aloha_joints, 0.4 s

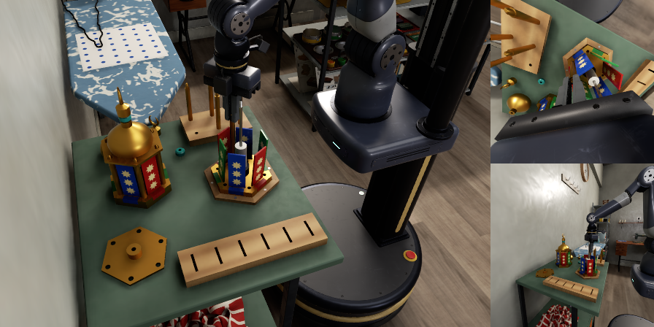R joints -9 23 97 0 60 -31, 446 58 146, 1 0 -100, -64 77 -1, 7. Torso joints 480. Base. Camera 671 752 683, -25 -68 -68, -94 34 0
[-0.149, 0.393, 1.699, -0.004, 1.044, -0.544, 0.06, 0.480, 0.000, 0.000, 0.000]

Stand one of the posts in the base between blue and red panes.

[-0.148, 0.407, 1.709, -0.003, 1.020, -0.546, 0.00, 0.480, 0.000, 0.000, 0.000]
